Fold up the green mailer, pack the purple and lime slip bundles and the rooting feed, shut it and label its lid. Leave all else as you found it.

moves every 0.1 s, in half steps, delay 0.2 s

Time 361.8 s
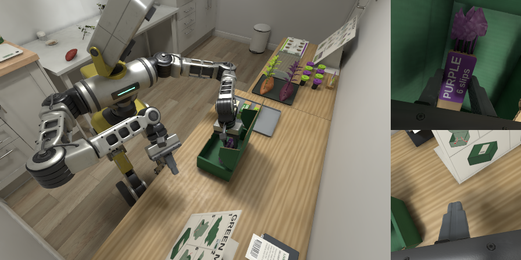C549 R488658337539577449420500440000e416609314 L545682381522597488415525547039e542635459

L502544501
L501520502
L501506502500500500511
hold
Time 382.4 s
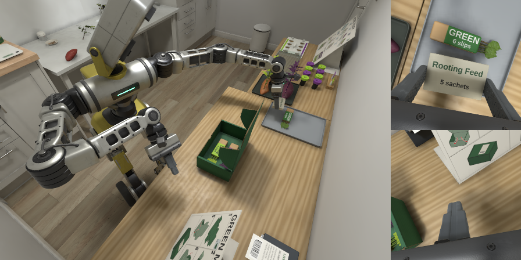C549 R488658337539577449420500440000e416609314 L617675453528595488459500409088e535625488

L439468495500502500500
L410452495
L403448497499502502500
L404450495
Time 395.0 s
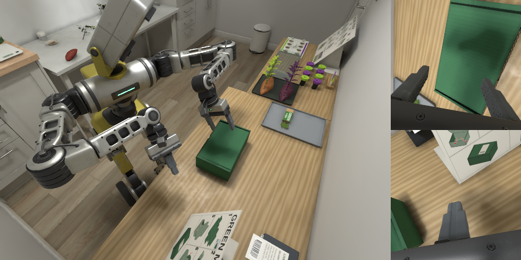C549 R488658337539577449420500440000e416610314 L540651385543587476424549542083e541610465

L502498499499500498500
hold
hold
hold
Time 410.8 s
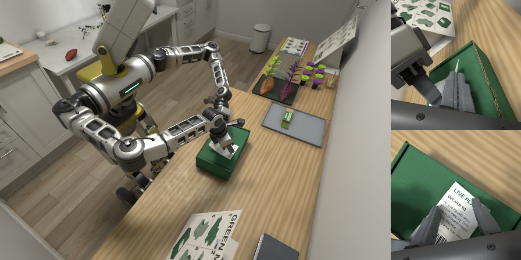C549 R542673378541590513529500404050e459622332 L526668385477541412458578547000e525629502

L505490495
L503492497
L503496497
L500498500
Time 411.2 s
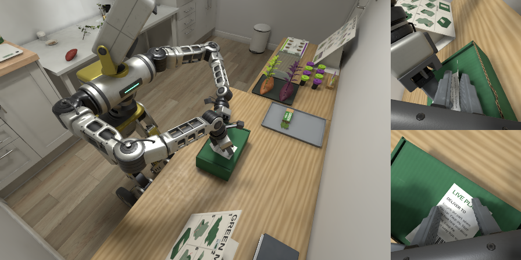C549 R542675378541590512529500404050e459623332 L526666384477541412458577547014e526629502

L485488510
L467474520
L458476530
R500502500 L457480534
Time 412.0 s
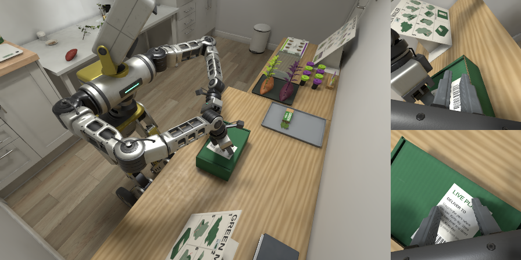C549 R542673378540591512529500404050e459621332 L514660394477541412458577547014e518625513

R473516515 L505482535
R492524506 L548478535500500500500
R499518502 L567476536
R500504500 L567474536
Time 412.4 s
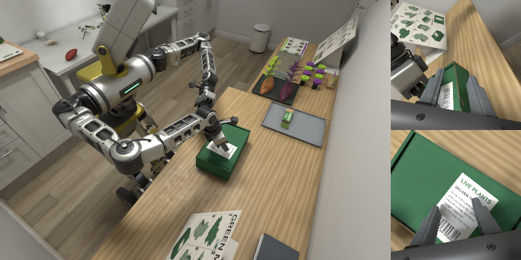C549 R537675381541591512529500404050e457622330 L514656402477542412458578547040e512623521

R500488500 L567474534
R495476503 L564476531
R476482512 L540484520
R460500522
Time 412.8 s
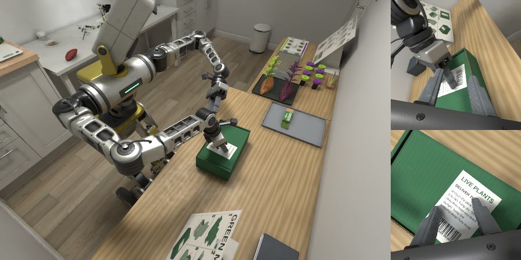C549 R537673381541591512529500404050e457620330 L527651409477541412458578547040e509622523

R470514517
R491522504
R500518500
R500504500
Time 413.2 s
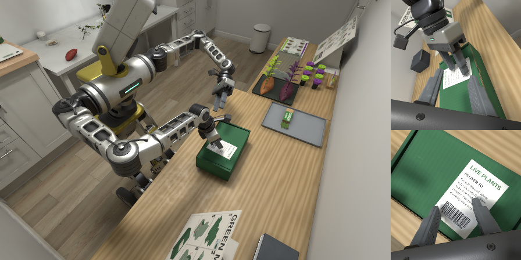C549 R531675384541591512529500404050e456621328 L530649411477541412458578547040e509622523

R499486502
R500466500
R500436500
R500410500
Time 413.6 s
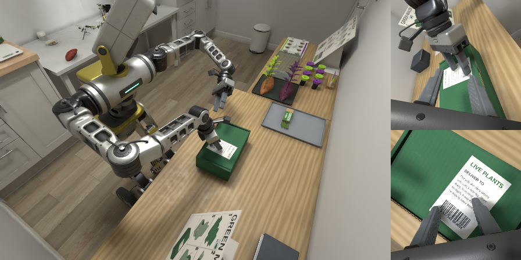C549 R531672384541591512529500404050e456619328 L530649411477541412458578547040e509622523

R500398500
R500406500
R500444500
R500482500
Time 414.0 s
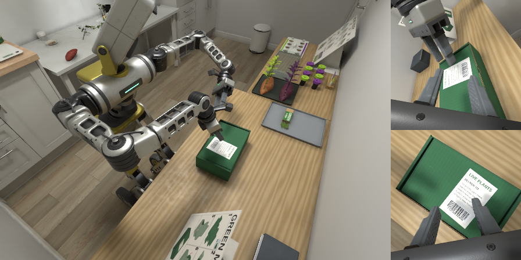C549 R531654384541590512529500404050e455609329 L530649411477541412458578547040e509622523

hold
hold
hold
hold
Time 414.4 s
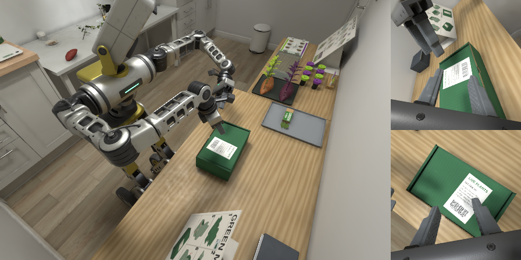C549 R530649384540591512529500404050e455608329 L530649411477541412458578547040e509622523

hold
hold
hold
hold
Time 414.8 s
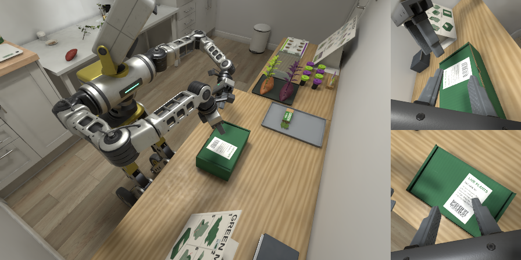C549 R531649384541591512529500404050e455608329 L530649411477541412458578547040e509622523

hold
hold
hold
hold
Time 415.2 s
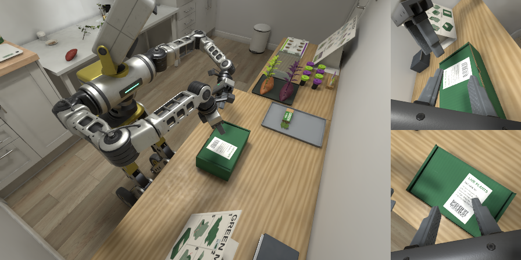C549 R531649384541591512529500404050e455608329 L530649411477541412458578547040e509622523

done
